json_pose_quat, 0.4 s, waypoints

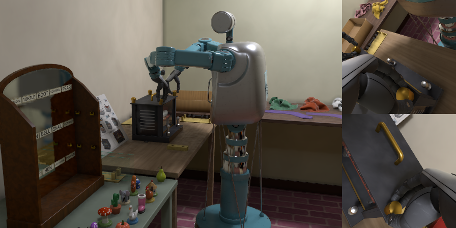R 412 -140 249, -20 -8 -98, 91 36 -21, 21, tips 15 29 124, 24 65 125, 6 65 125. L 412 141 248, 7 20 -98, 30 93 21, 21, tips 16 -28 124, 24 -65 125, 7 -64 126. Base. Camera -249 2172 644, 28 -94 -22, -96 -28 0
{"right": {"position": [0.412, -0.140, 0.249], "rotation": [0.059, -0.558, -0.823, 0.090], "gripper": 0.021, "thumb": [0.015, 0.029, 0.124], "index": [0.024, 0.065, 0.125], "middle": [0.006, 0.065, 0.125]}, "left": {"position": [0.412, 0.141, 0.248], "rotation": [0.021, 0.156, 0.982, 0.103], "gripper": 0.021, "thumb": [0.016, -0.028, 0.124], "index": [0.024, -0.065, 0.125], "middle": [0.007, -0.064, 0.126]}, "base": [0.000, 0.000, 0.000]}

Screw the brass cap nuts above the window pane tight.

{"right": {"position": [0.413, -0.140, 0.249], "rotation": [0.094, -0.870, -0.481, 0.052], "gripper": 0.007, "thumb": [0.017, 0.042, 0.120], "index": [0.022, 0.059, 0.123], "middle": [0.006, 0.059, 0.123]}, "left": {"rotation": [0.063, 0.587, 0.803, 0.086], "gripper": 0.007, "thumb": [0.013, -0.041, 0.120], "index": [0.023, -0.059, 0.123], "middle": [0.006, -0.057, 0.123]}}
